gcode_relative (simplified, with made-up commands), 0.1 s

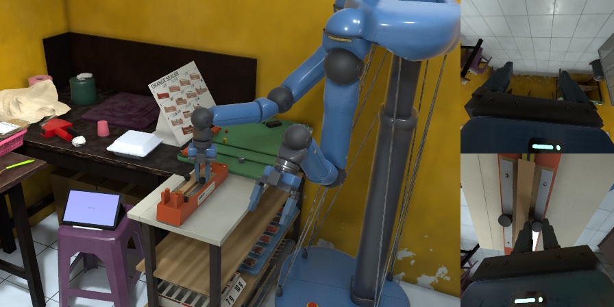R 515 226 94, 0 0 -100, -98 -19 0, 23. L 228 544 198, 23 51 -83, -91 41 0, 94. Base. Camera 63 1641 932, 22 -87 -45, -97 -25 2

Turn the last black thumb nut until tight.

T1 G91 G1 X0.0 Y0.0 Z0.0 A0.0 B0.0 C-11.6 S0.4
